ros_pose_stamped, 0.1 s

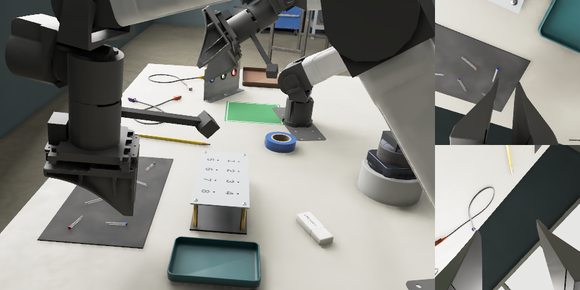R 280 -306 121, 85 10 -51, 28 74 61, 75. L 425 83 55, 10 -8 -99, 5 100 -7, 24. Camera 389 525 350, -15 -89 -43, -99 15 5
right_pose: {position: {x: 0.2799, y: -0.3065, z: 0.1206}, orientation: {x: 0.286, y: 0.821, z: 0.214, w: 0.446}}
right_gripper: {position: 0.0750}
left_pose: {position: {x: 0.4248, y: 0.0833, z: 0.0547}, orientation: {x: 0.021, y: 0.998, z: -0.038, w: 0.052}}
left_gripper: {position: 0.0241}

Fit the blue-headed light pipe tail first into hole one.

left_pose: {position: {x: 0.4211, y: 0.0590, z: 0.0517}, orientation: {x: 0.080, y: 0.994, z: -0.024, w: 0.066}}
